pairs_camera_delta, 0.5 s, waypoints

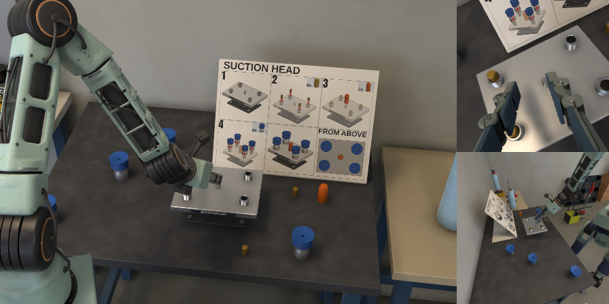R -51 60 1456, 26 13 96, 93 23 -28, 39. Base. Camera 1930, 0 -77 -64

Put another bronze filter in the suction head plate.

position x=+77 y=+119 z=-74 rotation rx=-0.1 ry=+8.8 rz=+7.3 grip=+3 | base forward=+0 left=+0 turn_left=+0.0
